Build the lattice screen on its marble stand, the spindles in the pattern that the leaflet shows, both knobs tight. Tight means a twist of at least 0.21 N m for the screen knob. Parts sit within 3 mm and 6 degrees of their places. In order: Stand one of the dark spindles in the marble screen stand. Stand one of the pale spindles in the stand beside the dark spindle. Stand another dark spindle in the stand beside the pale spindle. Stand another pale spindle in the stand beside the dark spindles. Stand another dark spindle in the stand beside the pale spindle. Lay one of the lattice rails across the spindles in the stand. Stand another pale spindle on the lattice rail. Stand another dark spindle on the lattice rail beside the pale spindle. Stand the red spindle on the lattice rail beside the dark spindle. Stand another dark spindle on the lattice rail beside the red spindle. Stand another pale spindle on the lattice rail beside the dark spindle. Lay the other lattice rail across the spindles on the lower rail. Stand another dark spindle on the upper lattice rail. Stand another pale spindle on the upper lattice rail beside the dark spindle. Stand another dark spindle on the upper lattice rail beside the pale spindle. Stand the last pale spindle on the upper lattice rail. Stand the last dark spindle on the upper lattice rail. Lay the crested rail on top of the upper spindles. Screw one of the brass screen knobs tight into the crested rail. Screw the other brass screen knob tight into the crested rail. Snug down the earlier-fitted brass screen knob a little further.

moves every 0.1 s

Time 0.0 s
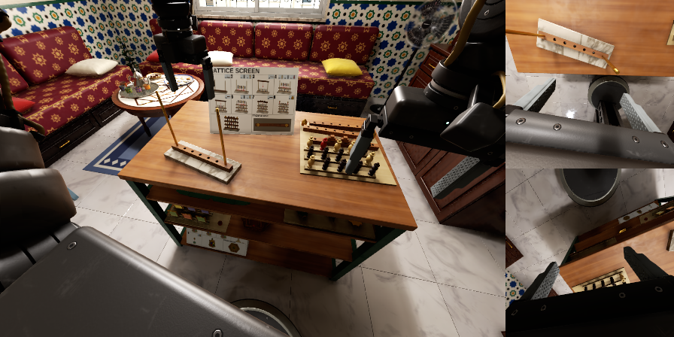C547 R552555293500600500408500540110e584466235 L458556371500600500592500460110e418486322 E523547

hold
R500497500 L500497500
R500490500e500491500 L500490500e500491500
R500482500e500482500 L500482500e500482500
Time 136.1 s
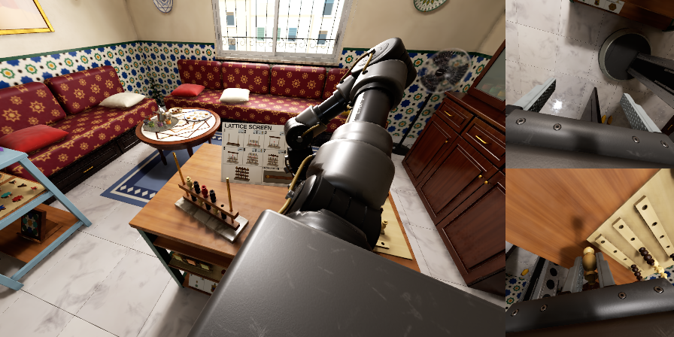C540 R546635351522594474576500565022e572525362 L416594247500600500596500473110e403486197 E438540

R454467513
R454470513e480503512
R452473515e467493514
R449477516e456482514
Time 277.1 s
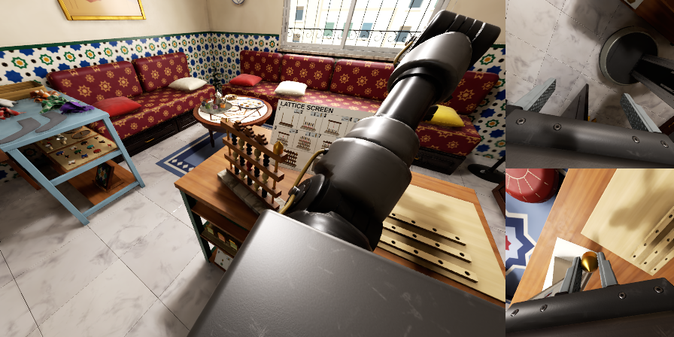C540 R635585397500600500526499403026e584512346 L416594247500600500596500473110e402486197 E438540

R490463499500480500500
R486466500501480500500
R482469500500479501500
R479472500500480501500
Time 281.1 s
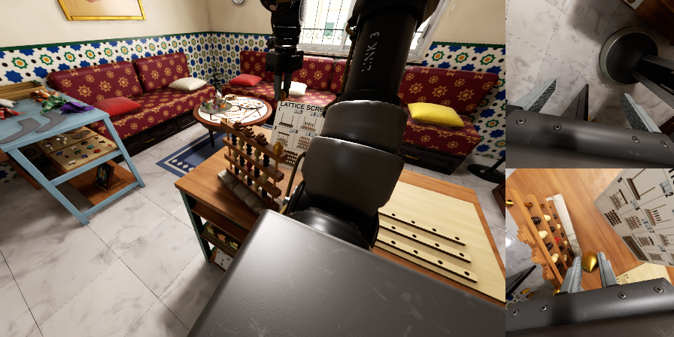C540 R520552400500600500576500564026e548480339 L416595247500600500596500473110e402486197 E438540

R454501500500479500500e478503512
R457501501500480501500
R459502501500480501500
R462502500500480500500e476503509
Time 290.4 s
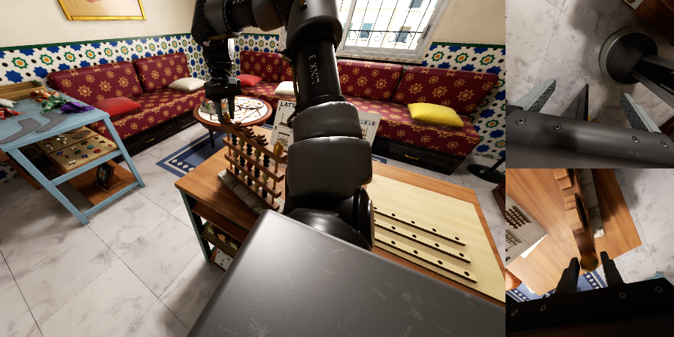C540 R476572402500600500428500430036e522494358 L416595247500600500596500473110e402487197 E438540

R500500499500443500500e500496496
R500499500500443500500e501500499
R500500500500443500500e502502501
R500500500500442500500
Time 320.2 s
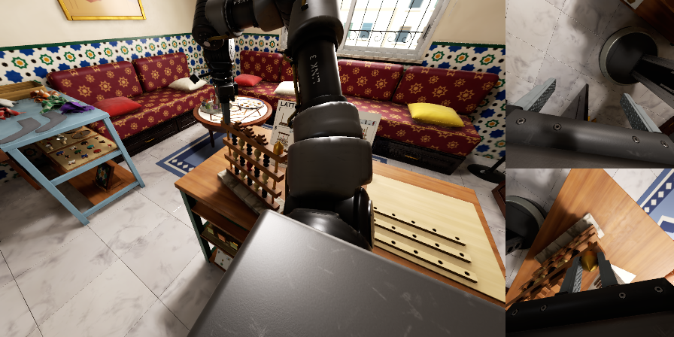C540 R476572402500600500480500598026e523494359 L416595247500600500596500473110e402486197 E438540

hold
hold
hold
R500499500500522500500
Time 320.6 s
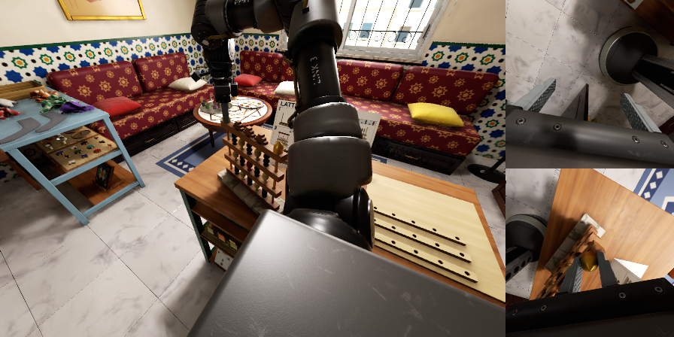C540 R476572402500600500493500600026e523495359 L416594247500600500596500473110e402486197 E438540

R500499500500544500500e501501501
R500500500500556500500
R500500500500557500500e501500500
R500499500500557500500e500498498
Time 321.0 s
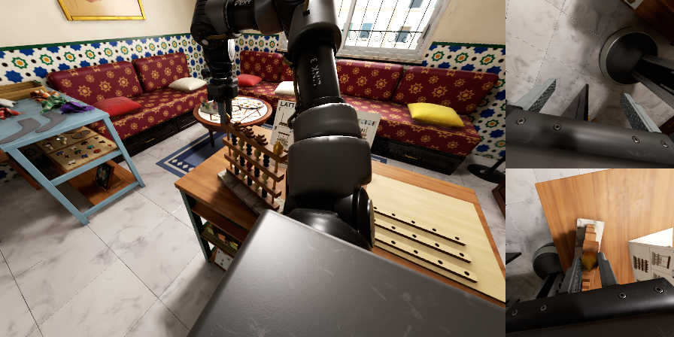C540 R476573402500600500556500583026e523496360 L416595247500600500596500473110e402486197 E438540

R500499499500555500500
R500499499500536500500
R500499499500515500500
hold
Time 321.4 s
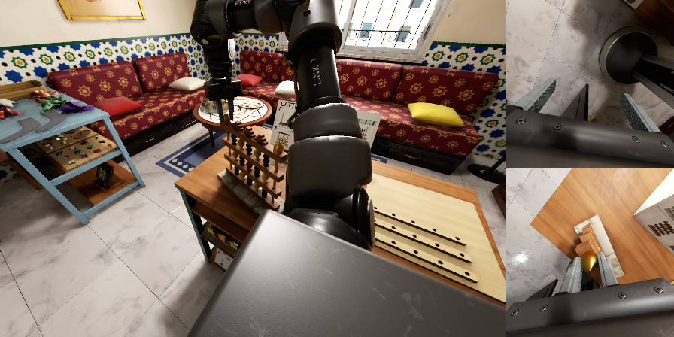C540 R476573402500600500590500544026e523496360 L416595247500600500596500473110e402486197 E438540

hold
R500499499500522500500e499497498
R500499499500544500500
R500499499500557500500e500498498
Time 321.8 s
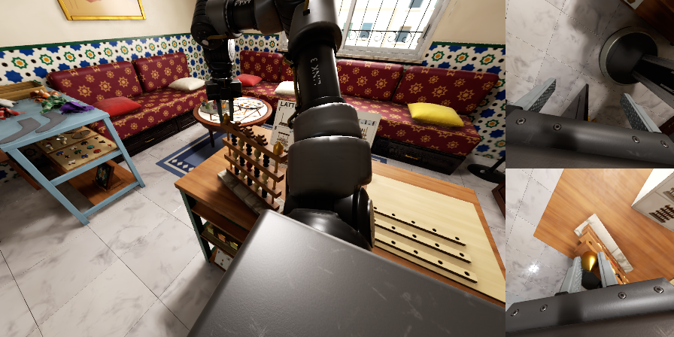C540 R476573402500600500598500517026e523496360 L416595247500600500596500473110e402486197 E438540

R500499499500557500500
R499499499500558500500e499498498
R499499499500554500500
R499499499500536500500
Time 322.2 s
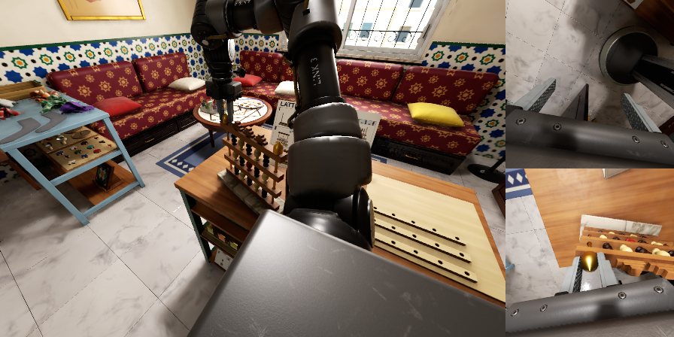C540 R476573402500600500583500444026e523496360 L416595247500600500596500473110e402486197 E438540

R499499499500515500500
hold
hold
R499499499500522500500e499497497
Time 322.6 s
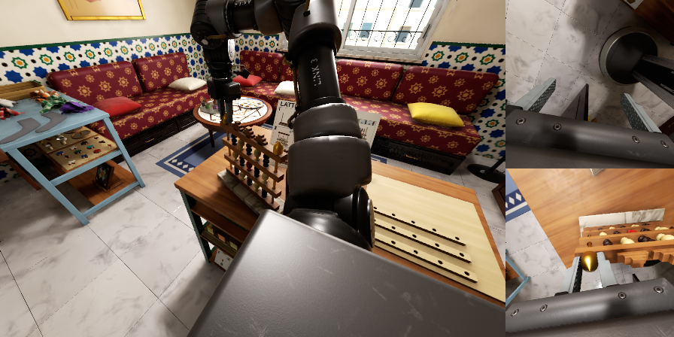C540 R476573402500600500574500433026e523496361 L416595247500600500596500473110e402486197 E438540

R499499499500544500500
R499499499500556500500e500499499
R499499499500558501500e500498499
R499499500500558501500
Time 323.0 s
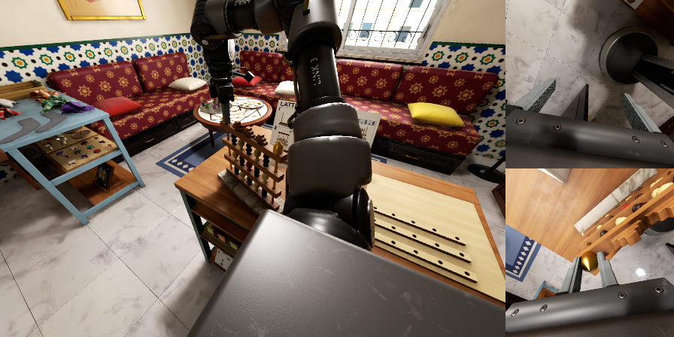C540 R476573402500600500527500404026e523496360 L416595247500600500596500473110e402486197 E438540

R499499500500554500500e501501501
R499499500500537500500
hold
hold
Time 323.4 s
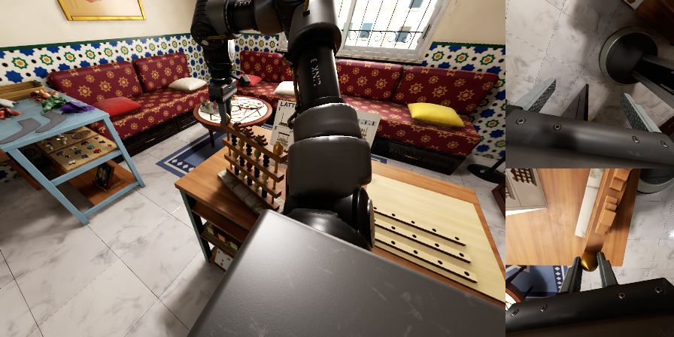C540 R476573402500600500467500406026e523496361 L416595247500600500596500473110e402487197 E438540

hold
R500499500500523500500e500497497
R500499500500545500500
R500499499500557500500e500499498
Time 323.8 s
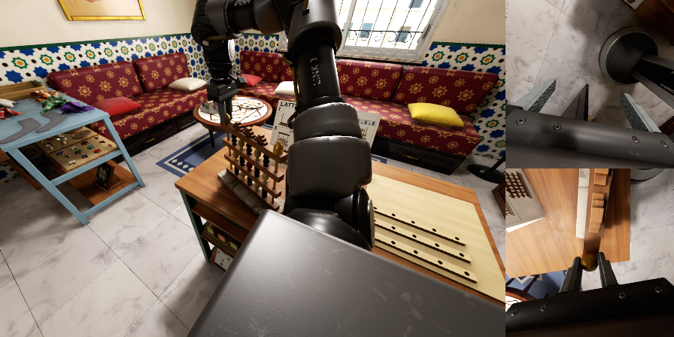C540 R476573402500600500442500419026e523496360 L416595247500600500596500473110e402487197 E438540

R500499499500558500500
R500499499500559500500
R500499499500555500500e501502502
R499499499500538500500
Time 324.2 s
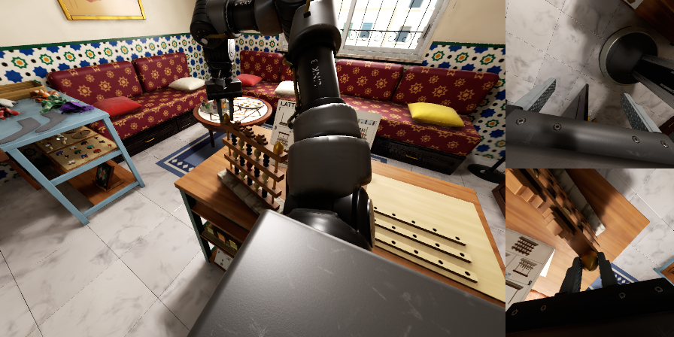C540 R476573402500600500402500482027e523497361 L416594247500600500596500473110e402486197 E438540

hold
hold
hold
R500499500500501501510
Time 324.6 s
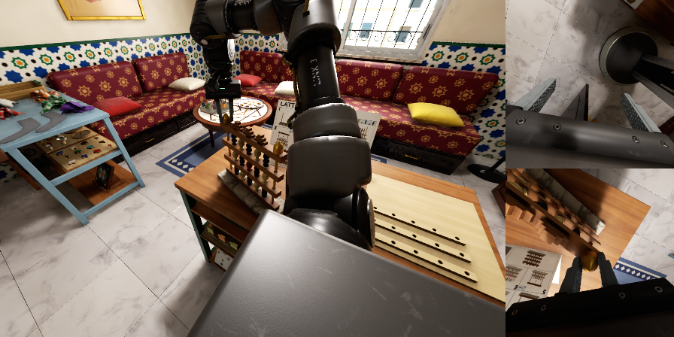C540 R476573402500600500400500495027e523496361 L416594247500600500596500473110e402486197 E438540

R500499500500501501509
hold
hold
R500500500500497500500
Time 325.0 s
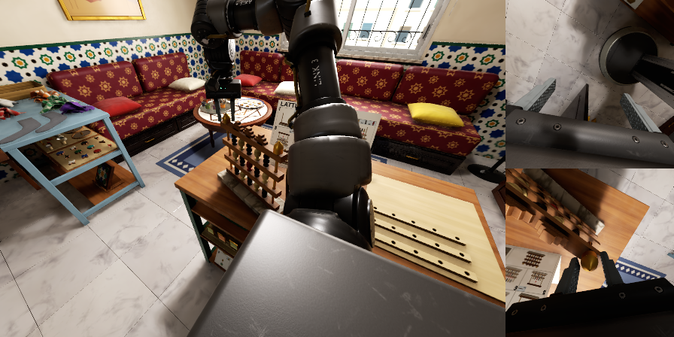C540 R476572402500600500400500496036e524497361 L416595247500600500596500473110e402486197 E438540

R500500500500479500500
R500500499500458500500
R500499499501445500500
R500499499501443500500
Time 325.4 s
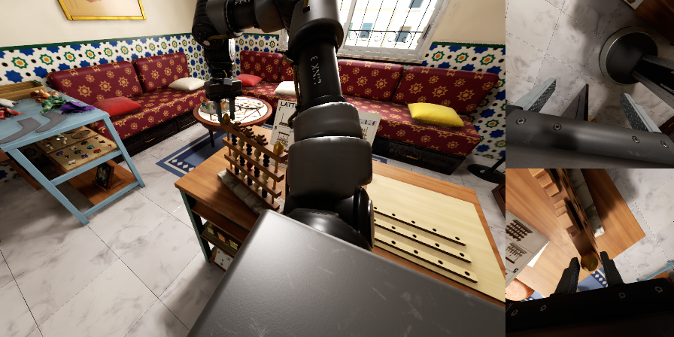C540 R476572402500600500418500443036e523495359 L416595247500600500596500473110e402486197 E438540

R500500500500442500500
R500500500500443499500e496495496
R500500500500443500500e499499499
R500500500500442500500e500501501
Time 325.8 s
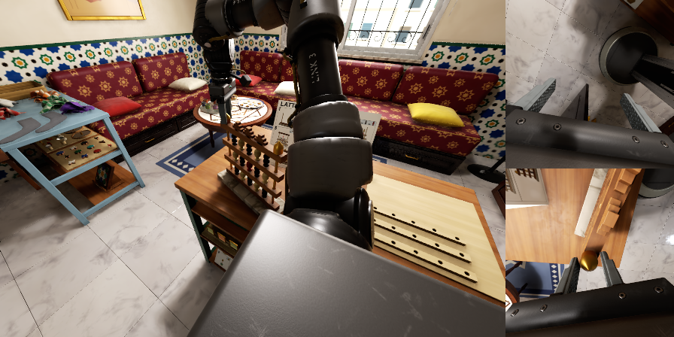C540 R476573402500600500483500401036e522492357 L416595247500600500596500473110e402486197 E438540

R500500500500443500500e500500500
R500499500500443500500e500501501
R500499500500443500500
R500500500500442500500e500500500
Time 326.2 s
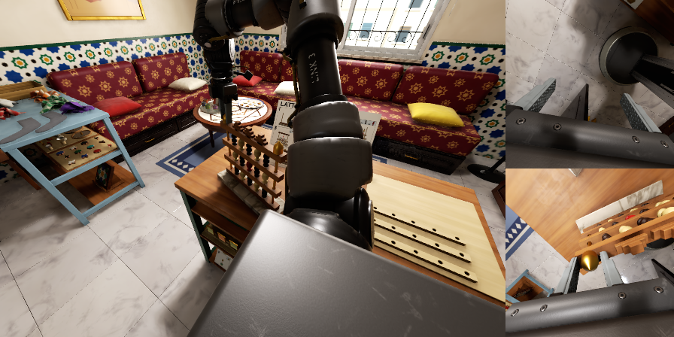C540 R476572402500600500558500419036e522492357 L416595247500600500596500473110e402486197 E438540

R500500500501442500500e501501501
R500500500500443500500e501501501
R500499500500443500500e500500500
R500499499500443500500e500499499
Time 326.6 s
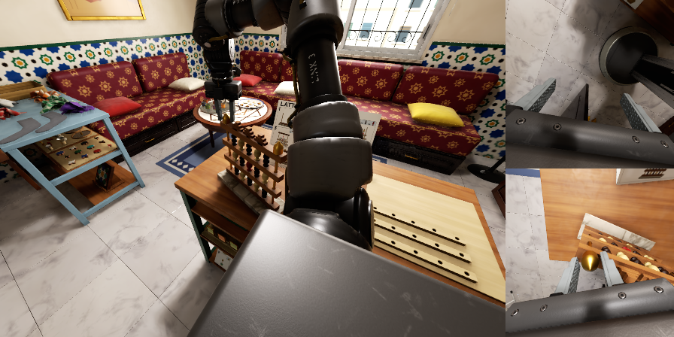C540 R475573402500600500599500484036e522493357 L416595247500600500596500473110e402486197 E438540

R500500499500442500500e501500500
R500500500500442500500e501501500
R500500500500442500500e500500500
R500500500500442500500e501501500
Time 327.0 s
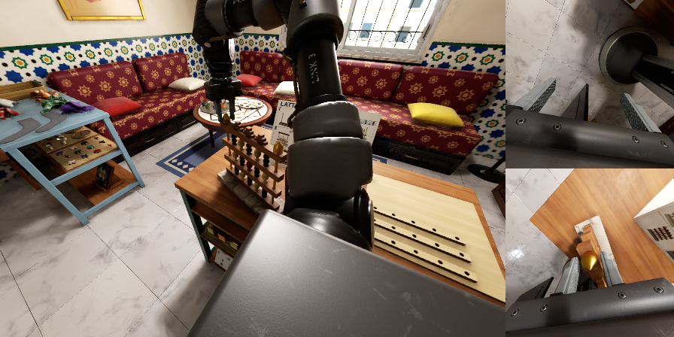C540 R476573402500600500580500559036e522493357 L416595247500600500596500473110e402486197 E438540

R500499500500442500500e500499499
R500499500500443500500e501500500
R500499500500443500500e501500500
R500500500500443500500e501500500
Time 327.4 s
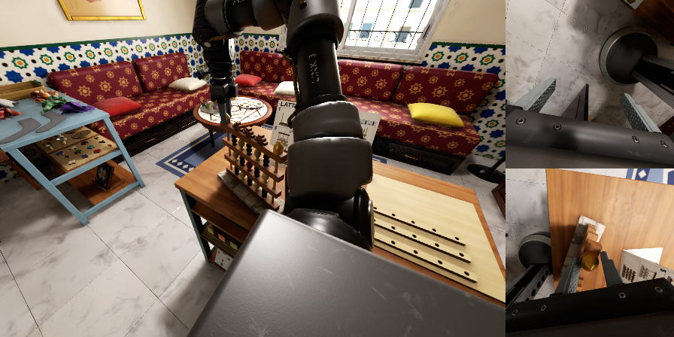C540 R476572402500600500515500599036e522493357 L416595247500600500596500473110e402486197 E438540

R500500500500443500500e501501500
R500500499500445500500
R500500499500464500500
R500499500500485500500
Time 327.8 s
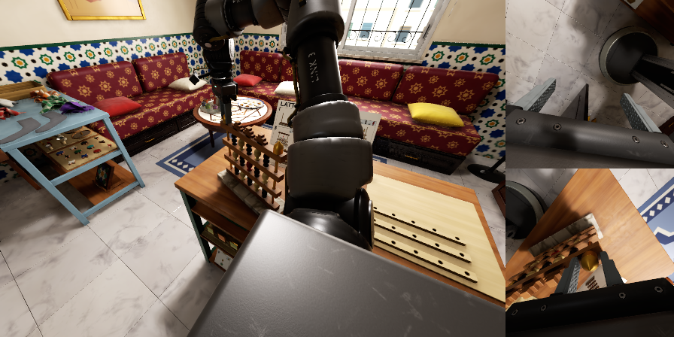C540 R476572402500600500455500589036e522492357 L416595247500600500596500473110e402486197 E438540

hold
R500500500500500500482
hold
hold
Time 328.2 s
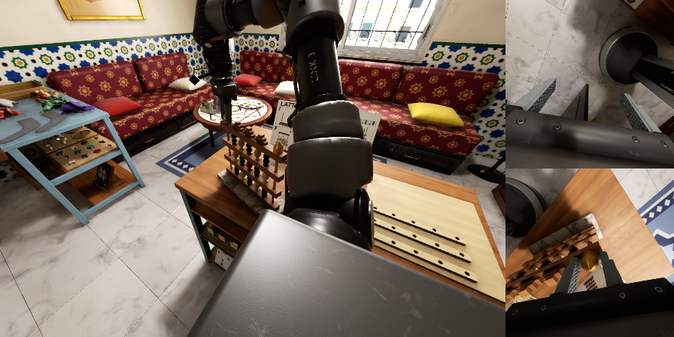C540 R476572402500600500454500589029e521491356 L416595247500600500596500473110e402486197 E438540

hold
hold
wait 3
R500500500500522500500
R500500500500544500500e505510509
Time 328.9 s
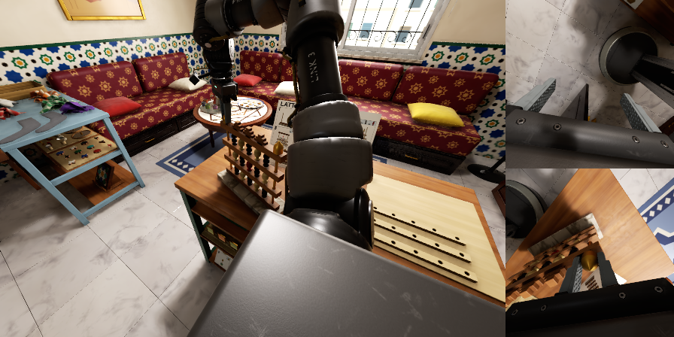C540 R476572402500600500462500593027e521492357 L416595247500600500596500473110e402486197 E438540

R500500500500557500500
R500500500500559500500
R500500500500560500500e503505504
R500500499500556500500
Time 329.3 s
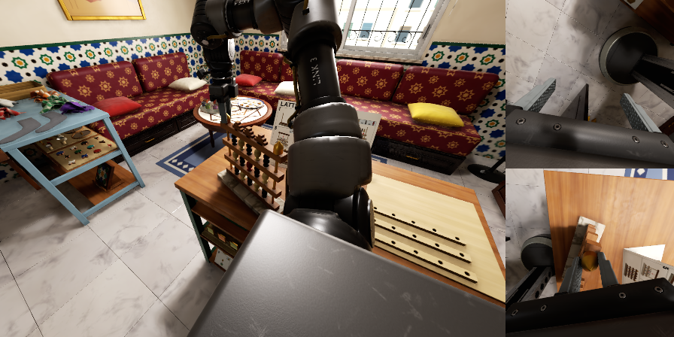C540 R475572402500600500538500592027e523496360 L416595247500600500596500473110e402486197 E438540

R500500499500537500500
hold
hold
hold
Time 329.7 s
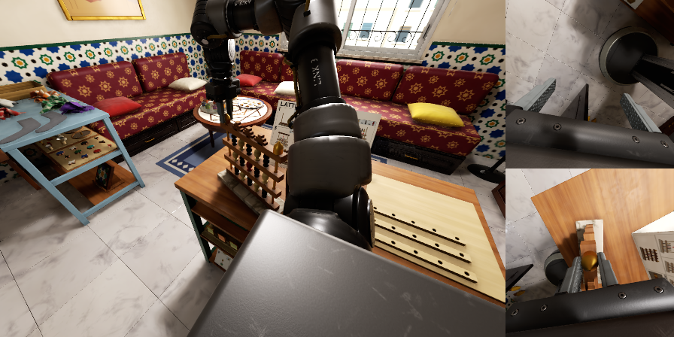C540 R476573402500600500565500576027e523496361 L416595247500600500596500473110e402486197 E438540

R500500499500523500500e499497497
R500500499500545500500
R500499499500558500500e500499499
R499499500500559500500e499498498
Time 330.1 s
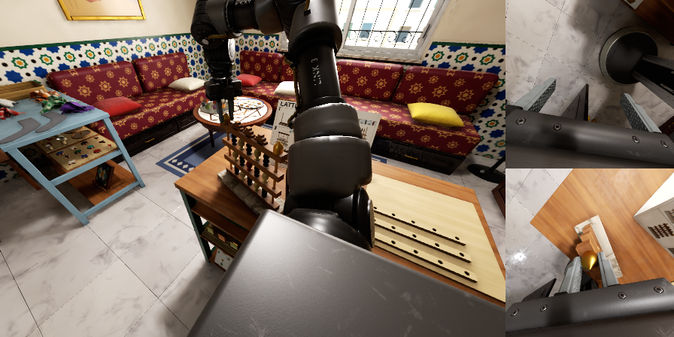C540 R476572402500600500592500539027e523496360 L416595247500600500596500473110e402486197 E438540

R499499500500560500500
R500499499500556500500e500501501
R500500499500537500490
R500500500500517500490
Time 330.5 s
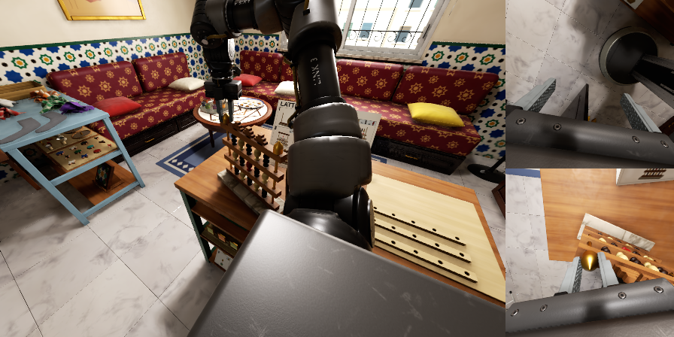C540 R476572402500600500596500471027e523496360 L416595247500600500596500473110e402486197 E438540

R500500500500504501490
hold
hold
R499500500500500500500
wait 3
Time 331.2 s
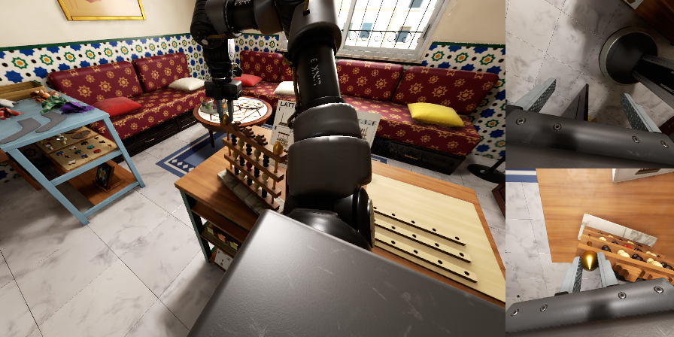C540 R475572402500600500595500467027e523496360 L416595247500600500596500473110e402486197 E438540

R500500500500522500500e500497498
R500500500500544500500
R500500500500557500500e501499499
R500500500500559500500
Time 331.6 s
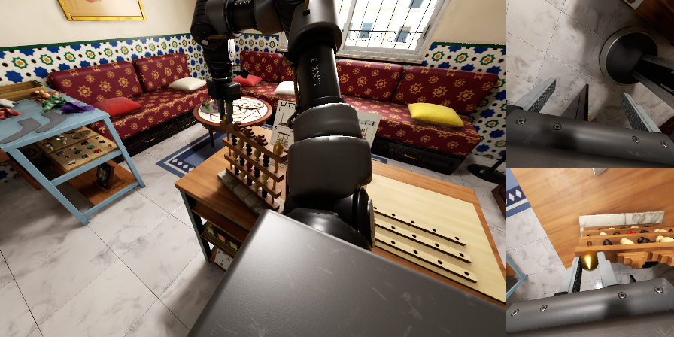C540 R476573402500600500571500429028e523496360 L416595247500600500596500473110e402486197 E438540

R500500500500560500500e501499498
R500500500500556501500
R500499500500537500500
hold
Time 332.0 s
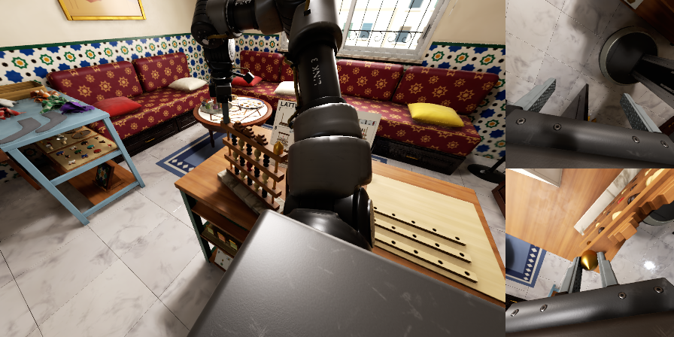C540 R476572402500600500509500400027e523496360 L416595247500600500596500473110e402486197 E438540

R500499500500505500500
hold
hold
R500499500501502500515
hold
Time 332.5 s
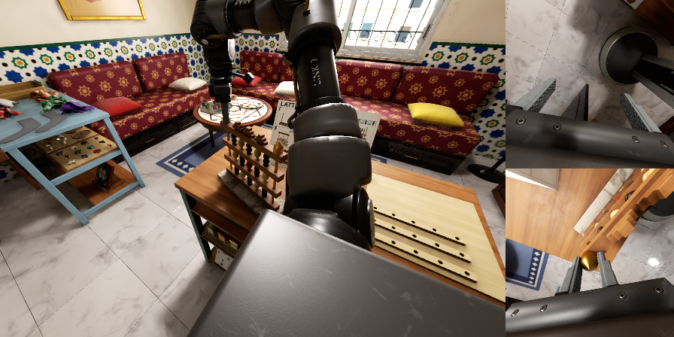C540 R476572402500600500506500400027e523496360 L416595247500600500596500473110e402486197 E438540

hold
R500500500500501500500
hold
hold
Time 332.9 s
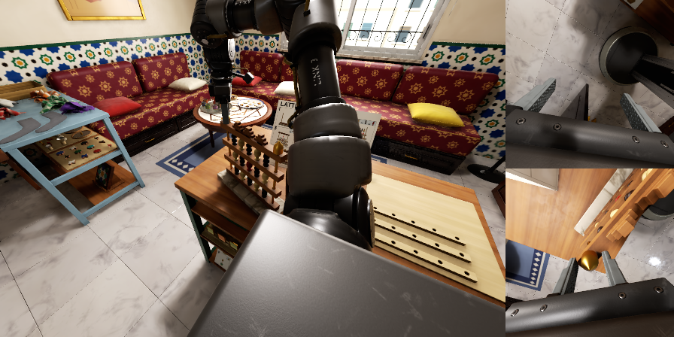C540 R476572402500600500505500400042e523496361 L416595247500600500596500473110e402486197 E438540

hold
hold
R500489499e497491492
R500478498500498500500e494483485
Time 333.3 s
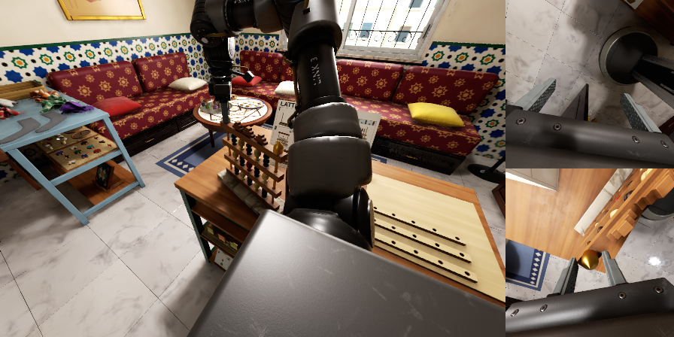C540 R476570402500600500505500400042e523495359 L416595247500600500596500473110e402486197 E438540

R502469493500489500500e496477480
R506469486500478500500
R511476478500464500500
R516487471500453500500e526485483
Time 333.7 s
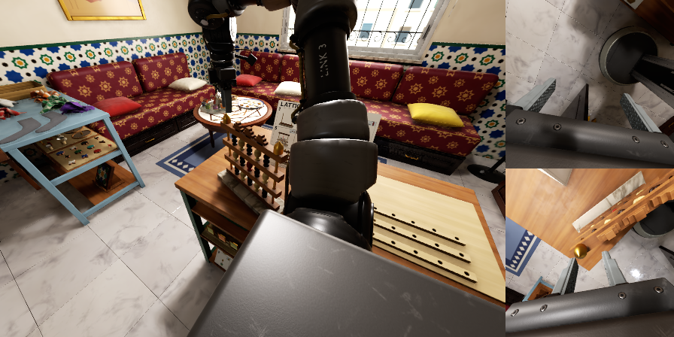C540 R478560396500600500540500408042e524487352 L416595247500600500596500473110e402487197 E438540

R521496466500447500500e536490485
R526502463500446500500e541492486
R530505461500446499500e544494485
R532507459500445499500e546497484
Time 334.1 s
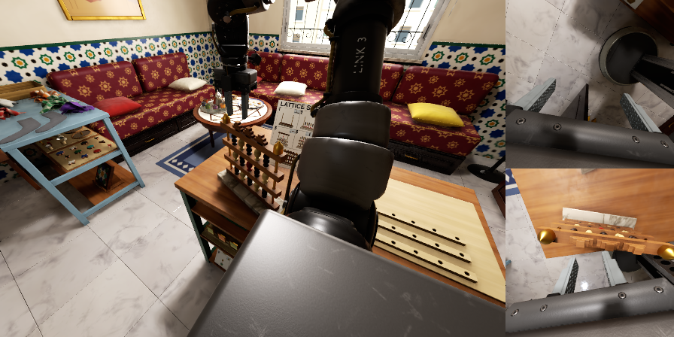C540 R489560381500600501592500460042e540483346 L416595247500600500596500473110e402486197 E438540

R533507461500447500500e545503487
R533507463499446500500e544506487
R533505468499446499500e540505486
R531503471500446499500
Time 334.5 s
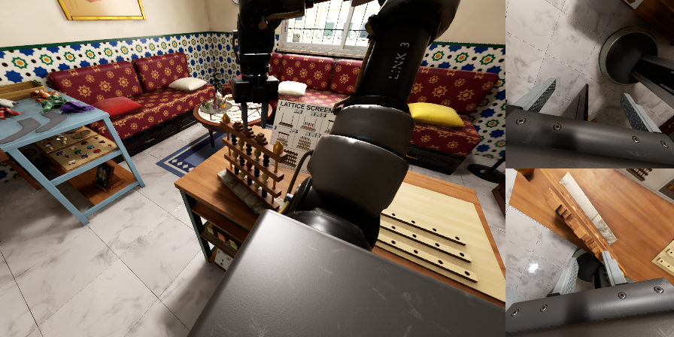C540 R502563367500600500594500533042e558485340 L416594247500600500596500473110e402486197 E438540

R530502473500446500500
R530503474499446500500
R528509477499450499500
R525516481500456499500
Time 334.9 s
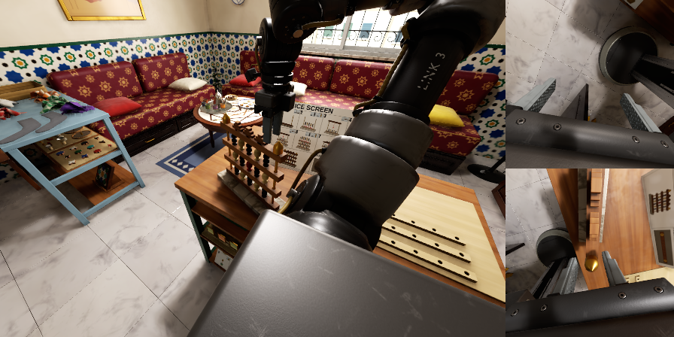C540 R513566357500600500550500587042e571488334 L416595247500600500596500473110e402486197 E438540

R516521487500469499500
R508521493500483500500
R503514497500494500500
hold
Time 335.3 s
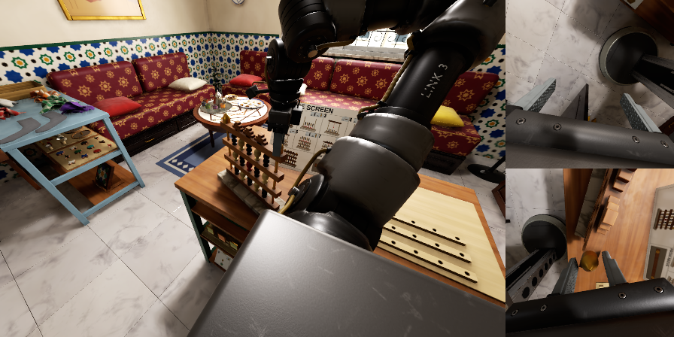C540 R516572354500600500529500596042e577493335 L416595247500600500596500473110e402486197 E438540

hold
hold
R499500500500500500460
R499500500500500500460
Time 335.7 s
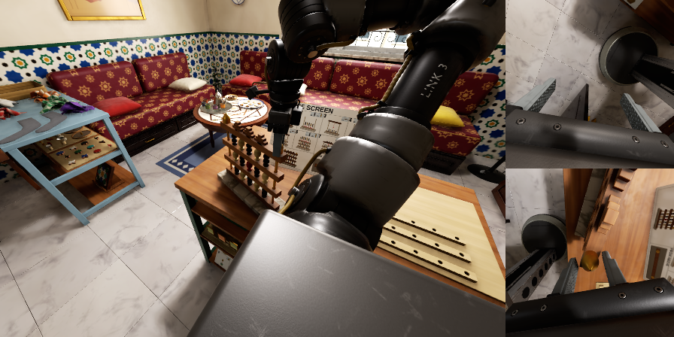C540 R516572354500600500529500596041e577493335 L416595247500600500596500473110e402486197 E438540

R500500500500500500460
R501500500500500500465
hold
hold
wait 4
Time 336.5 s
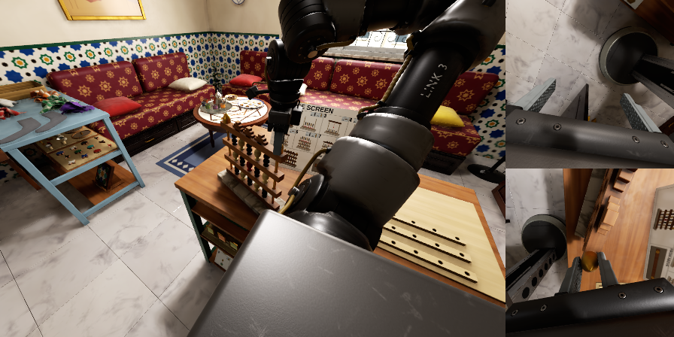C540 R516572354500600500529500596027e577493335 L416595247500600500596500473110e402486197 E438540

R500500500499522500500
R500500500499544500500
R500500500500557500500
R500500500500557500500
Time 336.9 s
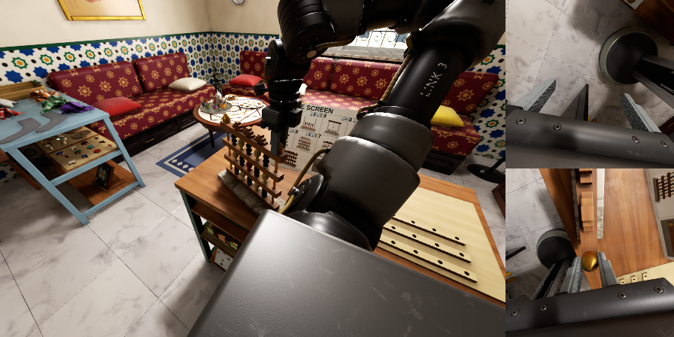C540 R516572354500600500569500572027e577492335 L416595247500600500596500473110e402486197 E438540

R500500500500558500500
R500500500500555500500
R500500500500538500500
hold
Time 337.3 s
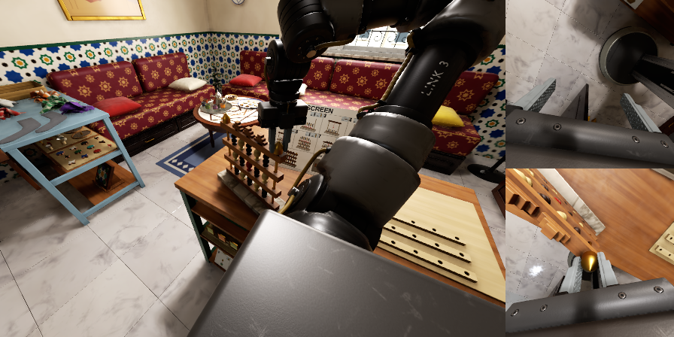C540 R516573354500600500599500513027e576492334 L416595247500600500596500473110e402486197 E438540

R500500500500505500500
hold
hold
R500500500500523500500
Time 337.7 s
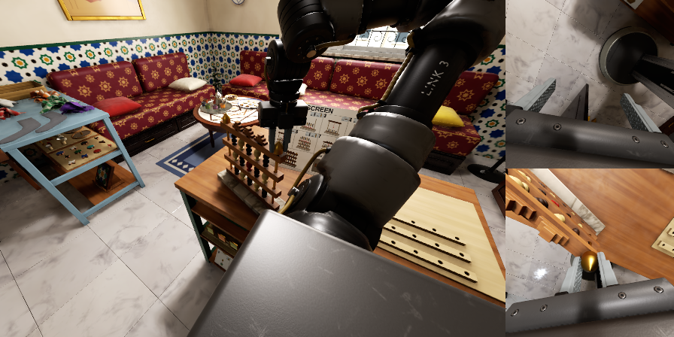C540 R516573354500600500600500510026e576492334 L416595247500600500596500473110e402486197 E438540

R500500500500545500500e502505504
R500500499500558500500
R500500500500559501500
R500500500500558500500
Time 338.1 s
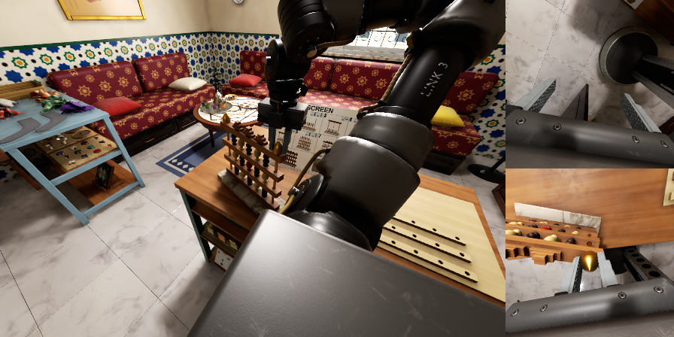C540 R516572354500600500589500454027e577492334 L416594247500600500596500473110e402486197 E438540

R500500500500555500500
R500500500500537500500
R500500500
R500500500500505500500
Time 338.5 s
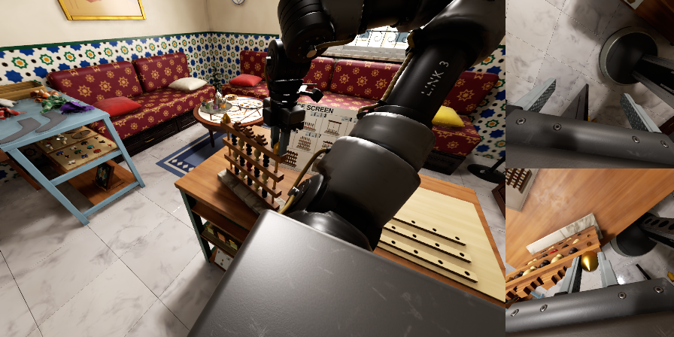C540 R517572354500600500548500412028e576492334 L416594247500600500596500473110e402486197 E438540

hold
hold
R500500500500501500515
hold
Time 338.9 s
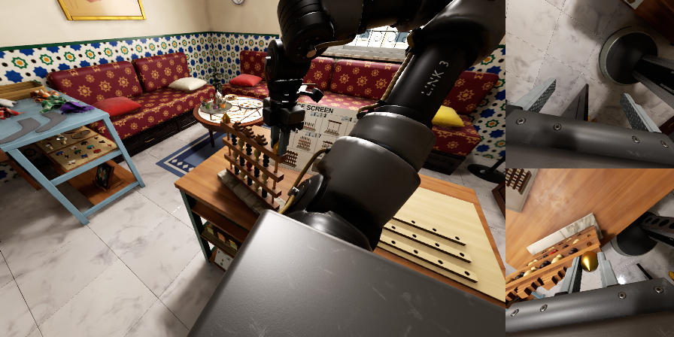C540 R516572354500600500546500411031e576492334 L416594247500600500596500473110e402486197 E438540

hold
hold
hold
hold
R500488499500500500503
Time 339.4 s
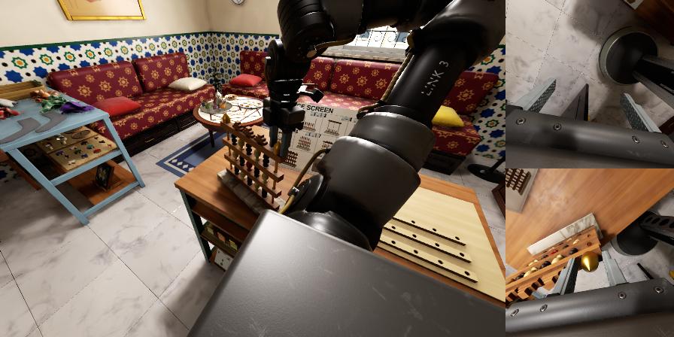C540 R516572354500600500546500411045e576492334 L416594247500600500596500473110e402486197 E438540

R501475499500500500515
R505462493
R511457486500500500516
R520461477
